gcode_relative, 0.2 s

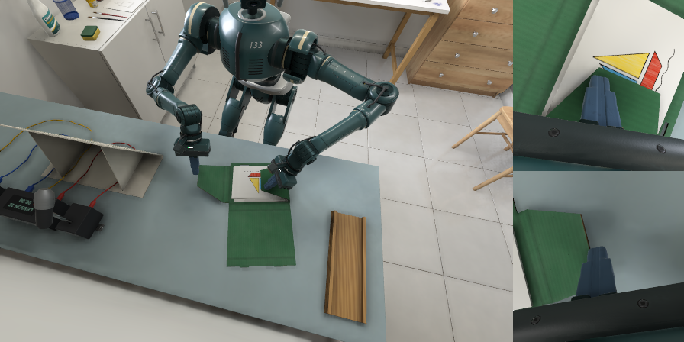R 554 29 67, 41 17 -89, 41 -91 2, 0. L 478 285 31, 34 -40 -85, -78 -62 -2, 0. Base. Camera 838 395 790, -46 -20 -87, -43 90 2

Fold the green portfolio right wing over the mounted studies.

T1 G91 G1 X-4.0 Y8.4 Z12.1 A-2.6 B-5.8 C0.1 S0.0
T2 G91 G1 X0.0 Y0.0 Z0.0 A0.0 B0.0 C0.0 S0.2
